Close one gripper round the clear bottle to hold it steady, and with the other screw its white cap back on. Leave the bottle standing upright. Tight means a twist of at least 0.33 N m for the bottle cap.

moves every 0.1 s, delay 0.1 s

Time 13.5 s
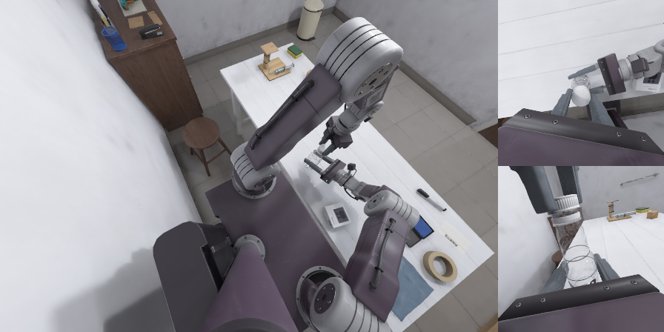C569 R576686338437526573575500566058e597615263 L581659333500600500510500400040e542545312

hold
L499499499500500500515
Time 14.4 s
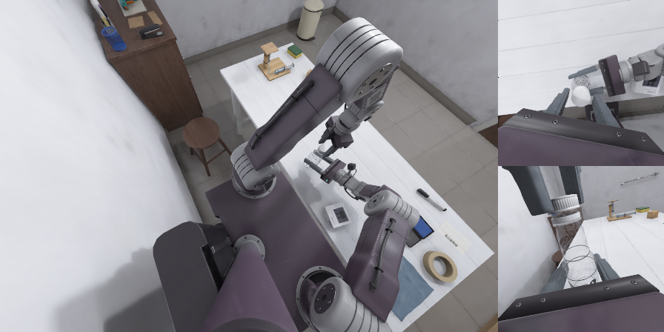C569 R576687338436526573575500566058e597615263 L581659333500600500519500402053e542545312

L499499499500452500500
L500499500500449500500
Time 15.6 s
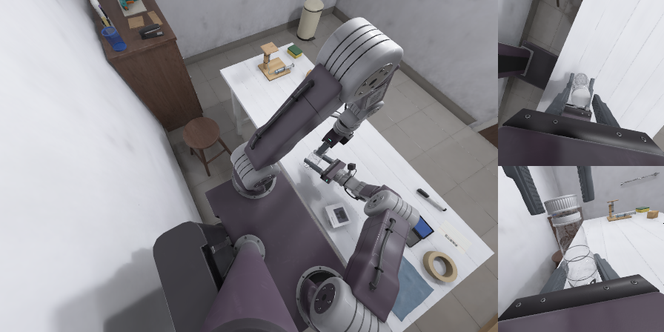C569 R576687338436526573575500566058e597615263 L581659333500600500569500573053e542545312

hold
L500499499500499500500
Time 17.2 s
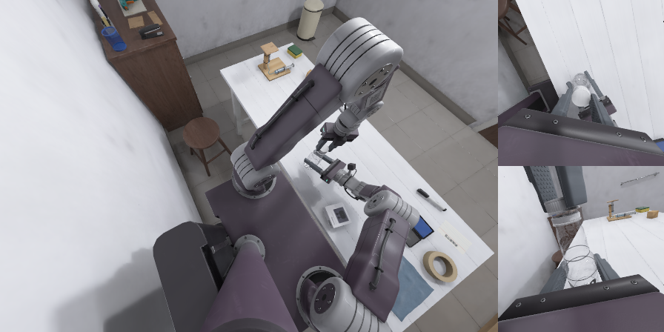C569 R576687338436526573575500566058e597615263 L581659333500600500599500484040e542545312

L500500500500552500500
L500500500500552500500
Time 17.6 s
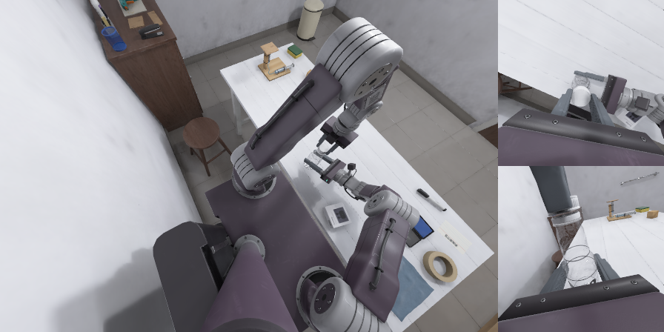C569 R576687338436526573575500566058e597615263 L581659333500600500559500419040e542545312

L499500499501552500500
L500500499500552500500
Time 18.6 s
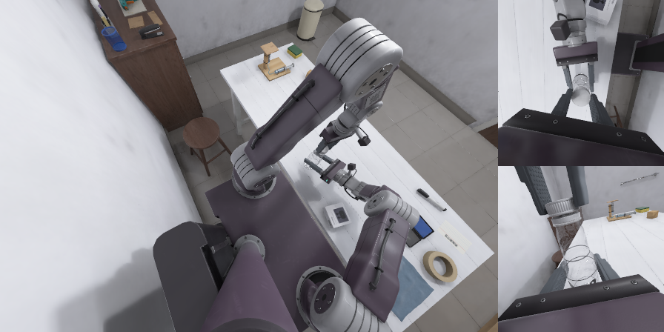C569 R576686338436526573575500566058e597615263 L581659333500600499403499475040e542545312

L499500499500537499500
L500500499501529500500
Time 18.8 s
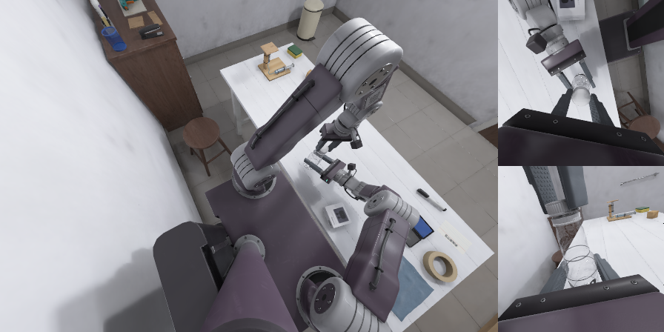C569 R576687338436526573575500566058e597615263 L581659333500600499400500509040e542545312

L500500499500522500500
L499500499500512500500
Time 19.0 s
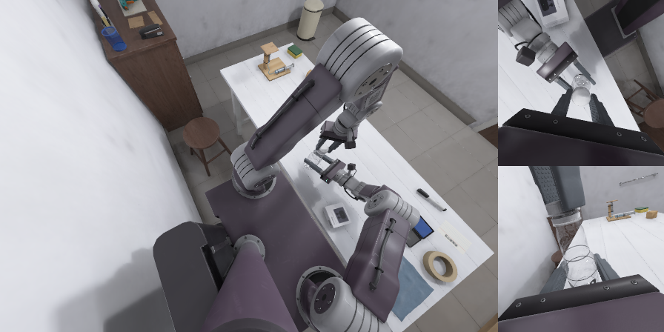C569 R576687339437526573576500565058e597615263 L581660333500600500405500530040e542545312

hold
hold
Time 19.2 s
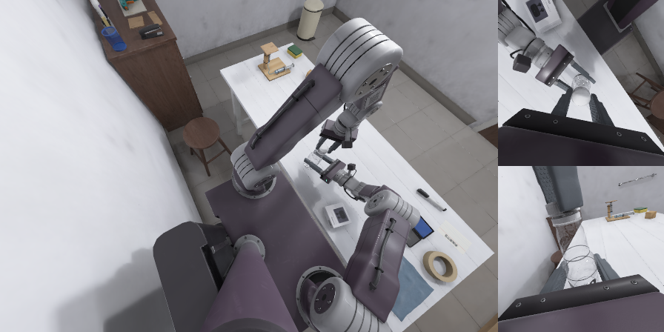C569 R576687339438526574576500565058e597615263 L581660333500600500408500539040e542545312

R499499499500498500531 L499500499500502500530
hold
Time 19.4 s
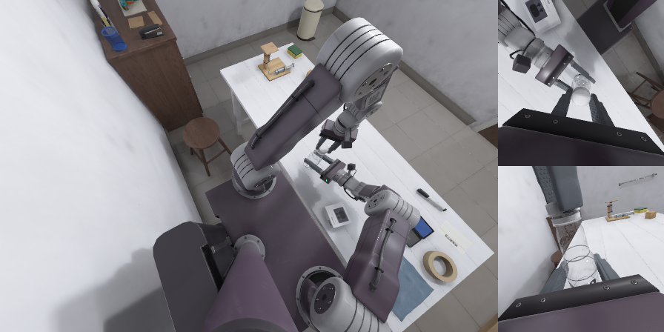C569 R576687339438526574576500565058e597614263 L581660333500600500408500539040e542545312

hold
hold
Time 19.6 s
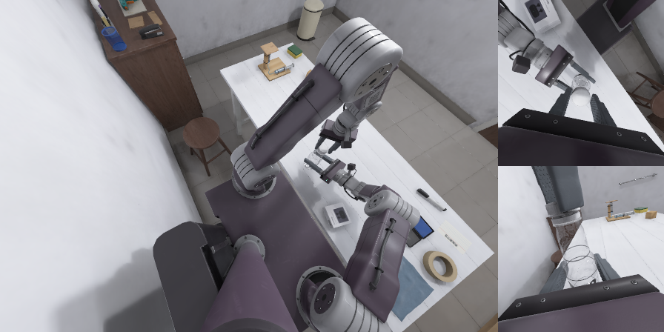C569 R576687339437526573576500565073e597615263 L581660333500600500408500540061e542545312

hold
R499499498
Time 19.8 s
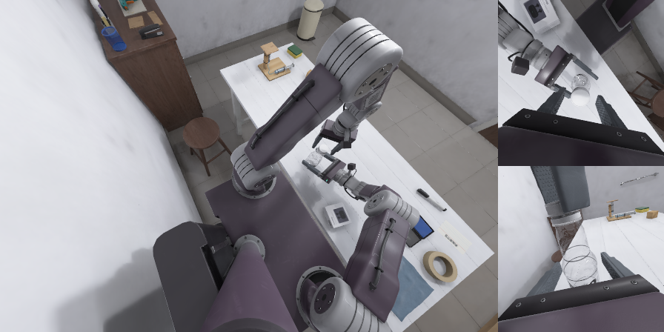C569 R576687339437526573575500566089e597615263 L581660333500600500409500540070e542545312

R502497495500500500516 L500495499
R508493488 L500489499
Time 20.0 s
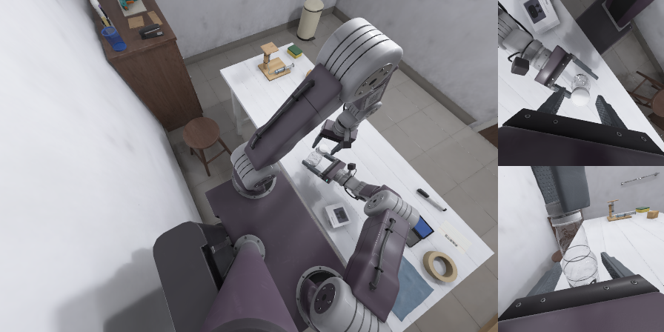C569 R576687338436526573575500566089e597615263 L581660333500600500409500541070e542545312

R517488478 L500480499
R526483467 L500470499
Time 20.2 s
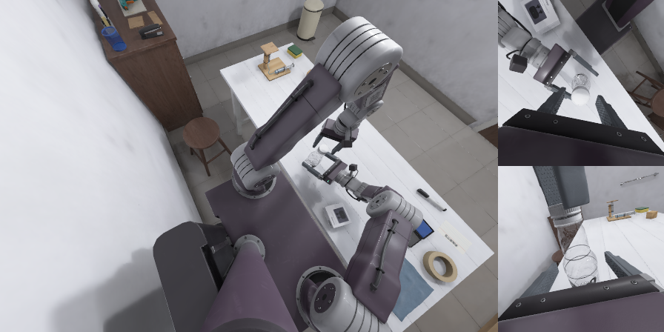C569 R578685336437526573575500566105e598613262 L581658333500600500409500541070e541544312

R531480462 L499465499
R531479461 L499464498
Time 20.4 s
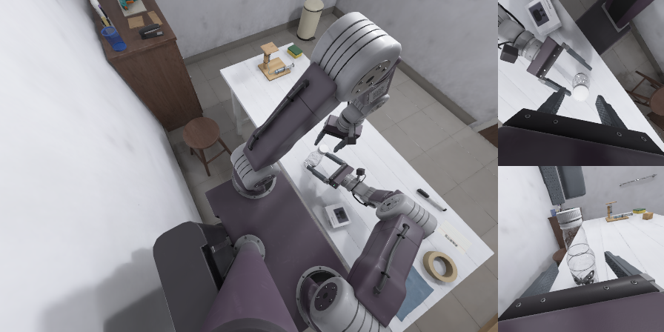C569 R583682330437526573576500566105e603609258 L581652333500600500409500541070e538542310

R526483467 L499470499
R517488477 L499480499
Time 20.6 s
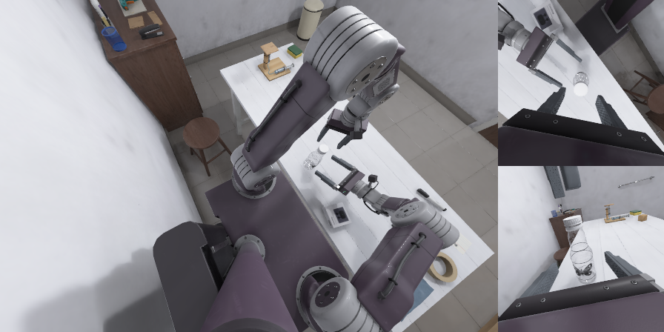C569 R590678322437526573576499565105e607605253 L581644333501600500409501541070e534539308

R509493488 L499489500
R503497495
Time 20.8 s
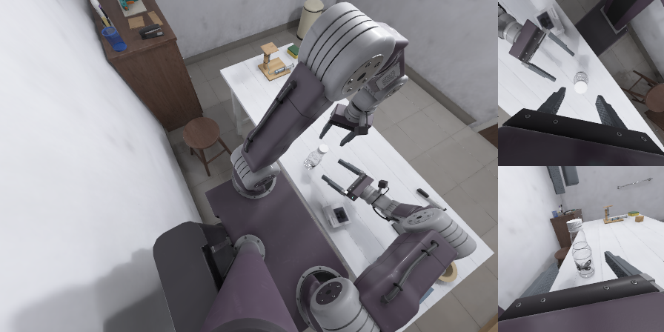C569 R595675317437526573576500566105e610603249 L581639333500600500409500541070e532538307

hold
R499499500
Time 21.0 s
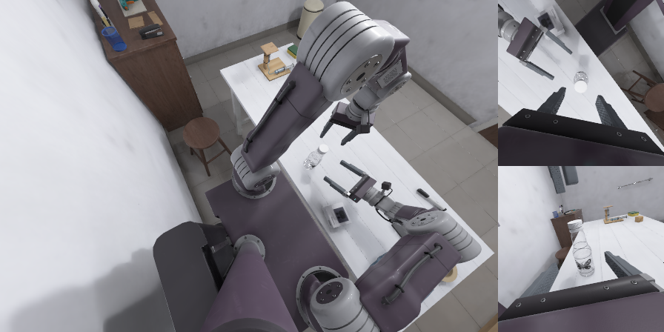C569 R596675315437526573575500566105e611602248 L581638333500600500409500541070e532538307

hold
hold
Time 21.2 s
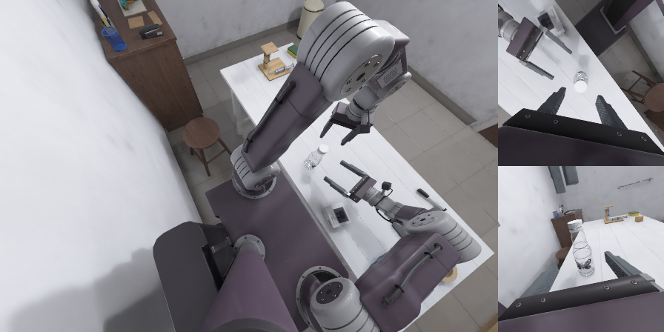C569 R595675315436526573575500566105e611602248 L581638333500600500409500541070e532538307

hold
hold
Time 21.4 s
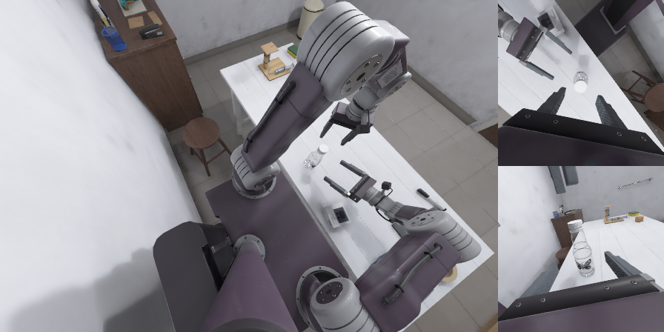C569 R595675315436526573575500566105e611602248 L581638333500600500409500541070e532538307

hold
hold
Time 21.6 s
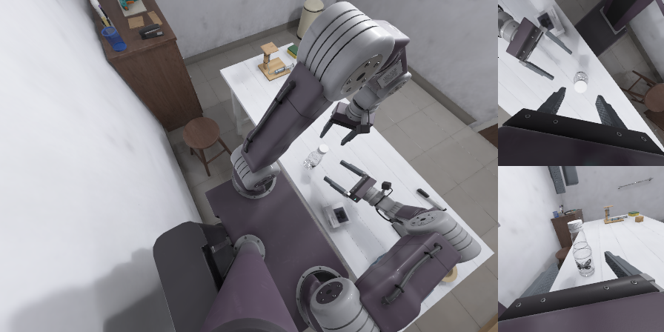C569 R595675316436526573575500566105e611602248 L581638333500600500409500541070e532538307

hold
hold
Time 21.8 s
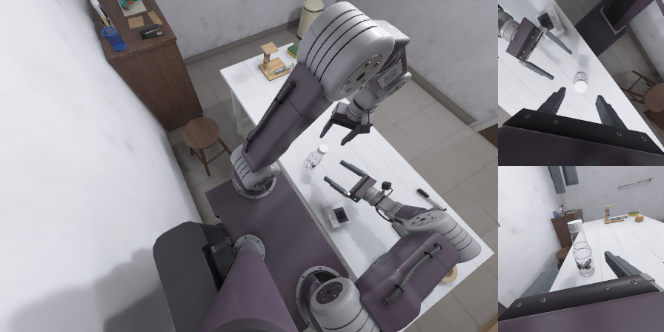C569 R595675316436526573575500566105e611602248 L581638333500600500409500541070e532538307

done
